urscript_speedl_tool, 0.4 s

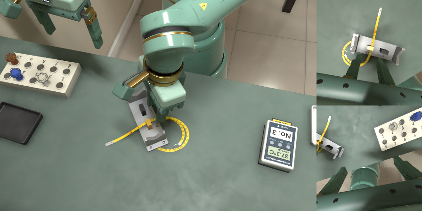R -205 415 409, 0 100 0, -92 0 38, 110. L -33 513 277, -14 99 -7, -43 0 90, 36. Camera 586, -5 87 49, 100 6 0

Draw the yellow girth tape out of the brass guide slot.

speedl(in_tool([-0.001, 0.000, -0.001, 0.00, 0.00, 0.00]), a=5) # right
rq_move(0) # right
speedl(in_tool([0.004, 0.001, 0.012, 0.00, 0.01, 0.07]), a=5) # left
rq_move(172) # left
